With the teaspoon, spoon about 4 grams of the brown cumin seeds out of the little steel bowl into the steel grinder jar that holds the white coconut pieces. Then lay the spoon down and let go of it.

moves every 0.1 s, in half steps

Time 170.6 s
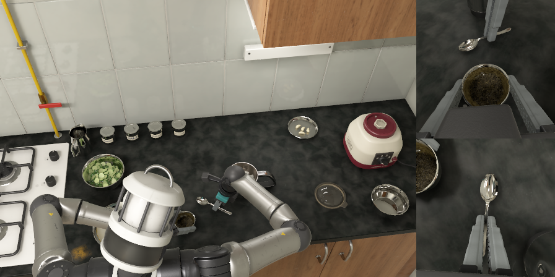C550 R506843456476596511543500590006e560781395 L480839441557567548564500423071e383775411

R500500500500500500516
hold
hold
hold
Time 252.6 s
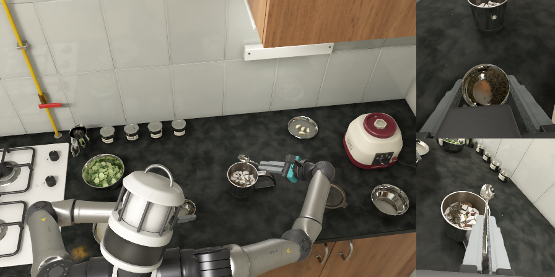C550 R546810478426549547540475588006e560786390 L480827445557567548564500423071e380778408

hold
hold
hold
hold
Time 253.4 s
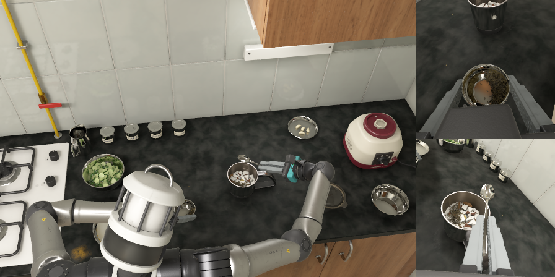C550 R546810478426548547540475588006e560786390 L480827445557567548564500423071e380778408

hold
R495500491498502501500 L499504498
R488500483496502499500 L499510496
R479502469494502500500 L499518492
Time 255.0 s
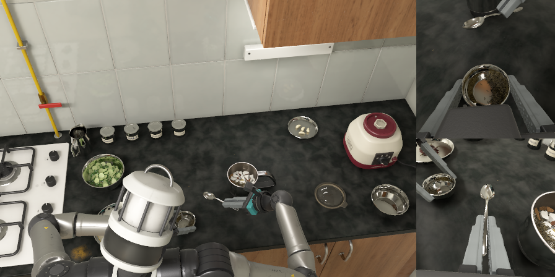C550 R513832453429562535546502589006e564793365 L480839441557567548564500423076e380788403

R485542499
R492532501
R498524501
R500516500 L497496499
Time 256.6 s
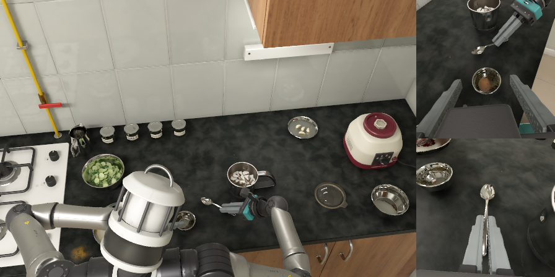C550 R512840453430562535546503589006e561797365 L470814432557567548564500423080e369774402

L494478496e497476503
L497490499e499486503
hold
hold
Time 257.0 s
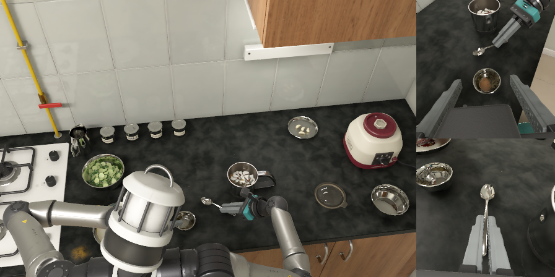C550 R512840453430562535546502589006e561797365 L470812432557567548564500423080e368771403

hold
hold
hold
hold
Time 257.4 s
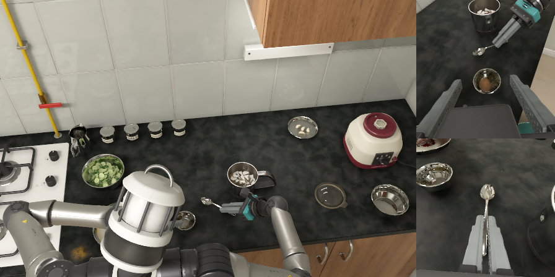C550 R512840453430562535546502589006e561797365 L470813432557567548564500423080e368771403

hold
R500504500
R500508500
R500508500
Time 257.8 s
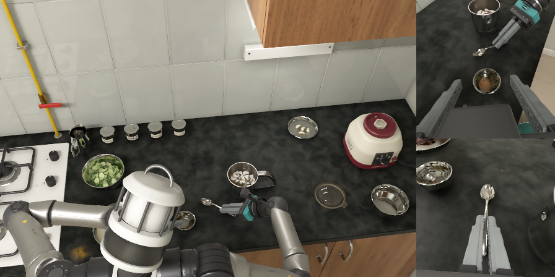C550 R512841453430562535546503589006e561797365 L470813432557567548564500423080e368771403

R500508500
R500508500
R500508500
R500508500
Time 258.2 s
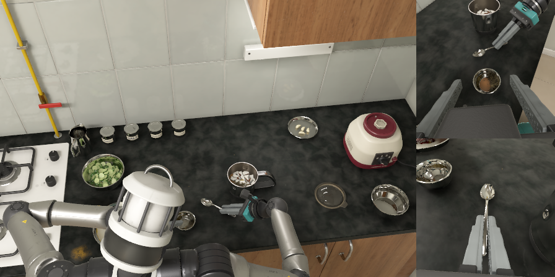C550 R512842453430562535546502589006e560798365 L470812432557567548564500423080e368771403

R500500500
hold
hold
hold
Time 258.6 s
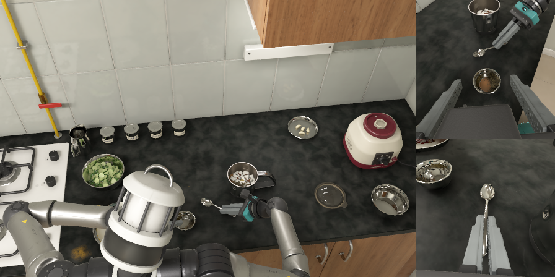C550 R512842453430562535546502589006e560798365 L470813432557567548564500423080e368771403

hold
hold
hold
R500500500500500500520
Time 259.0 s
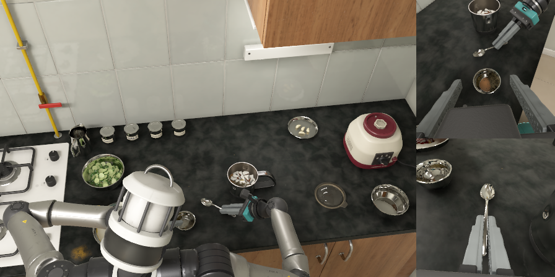C550 R512842453430562535546502589007e560798365 L470813432557567548564500423080e368771403

hold
hold
hold
R500498500
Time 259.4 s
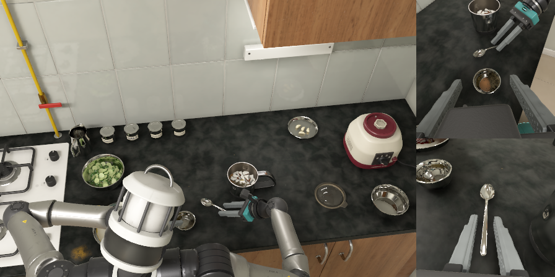C550 R512842453430562535546503589026e560798365 L470813432557567548564500423080e368771403

R500488500
R502474499
R507458495
R511442494
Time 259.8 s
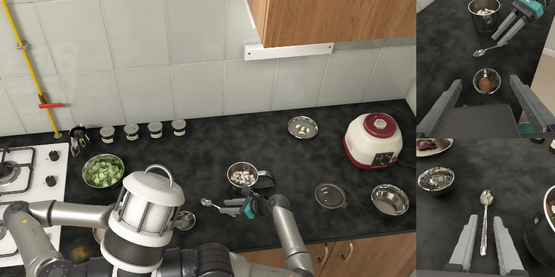C550 R513835453430562535547502588026e562795365 L470813432557567548564500423080e368771403

R509426497
R508416497498500501540
R513412494498500501540
R518412492500500500540
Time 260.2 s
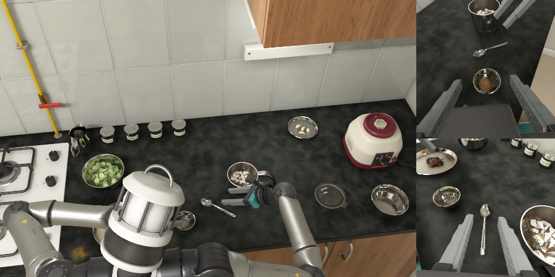C550 R515816451430562535547503588045e567787364 L470813432557567547564500423080e368771403

R520426491500500500540
R518444492
R514464493
R511480494
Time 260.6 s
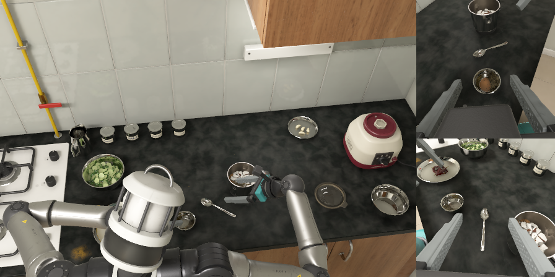C550 R519805450430562535547503588080e569784363 L470813432557567548564500423080e368771403

R505492496
hold
hold
hold
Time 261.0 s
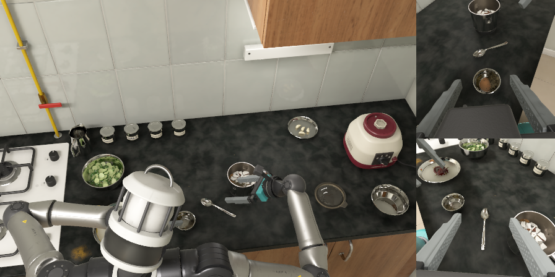C550 R519805449430562535546503589080e569784363 L470813432557567548564500423080e368771403

hold
hold
hold
hold
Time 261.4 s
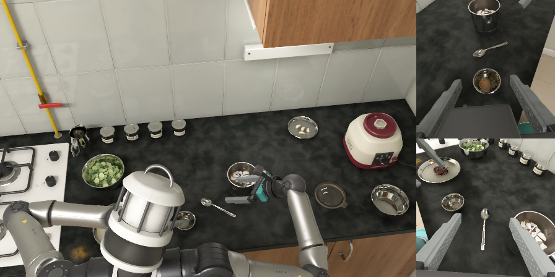C550 R519805449430562535546503589080e569784363 L470813432557567548564500423080e368771403

hold
hold
hold
hold
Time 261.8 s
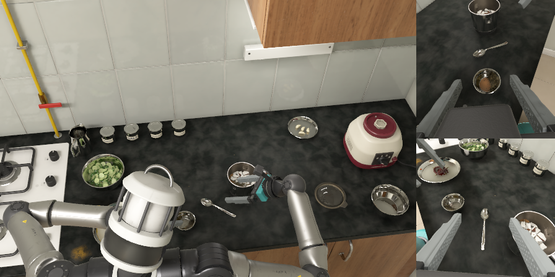C550 R519805449430562535546503589080e569784363 L470813432557567548564500423080e368771403

hold
hold
hold
hold
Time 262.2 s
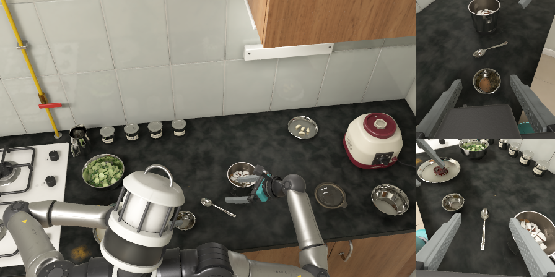C550 R519805449430562535546503589080e569784363 L470813432557567548564500423080e368771403

hold
hold
hold
hold
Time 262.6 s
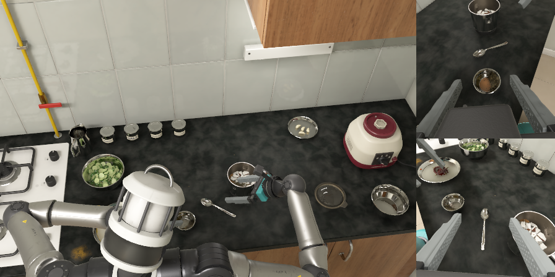C550 R519805449430562535546503589080e569784363 L470813432557567548564500423080e368771403

hold
hold
hold
hold
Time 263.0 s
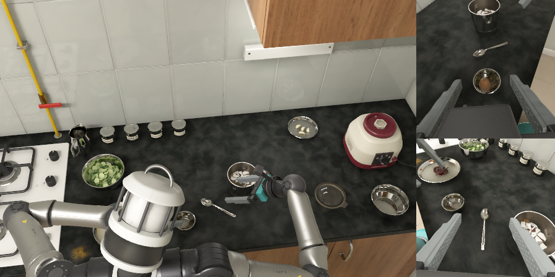C550 R519805449430562535546503589080e569784363 L470813432557567548564500423080e368771403

hold
hold
hold
hold
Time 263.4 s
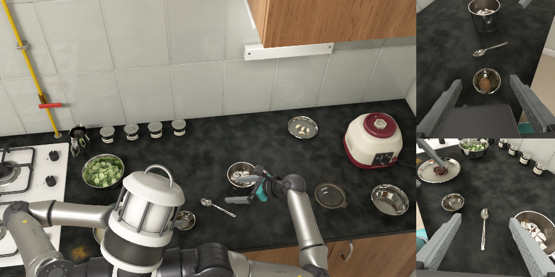C550 R519805449430562535546503589080e569784363 L470813432557567548564500423080e368771403

done
